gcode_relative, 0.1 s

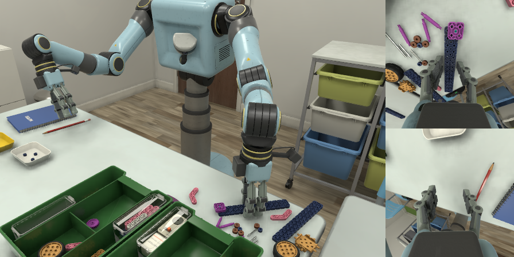R 640 -58 79, 0 41 -91, -1 -91 -41, 60. L 576 603 9, 0 0 -100, -66 -75 0, 33. Camera 1094 833 503, -70 -55 -46, -62 78 1

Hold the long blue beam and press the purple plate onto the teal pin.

T2 G91 G1 X0.0 Y0.0 Z0.0 A0.0 B0.0 C0.0 S38.0
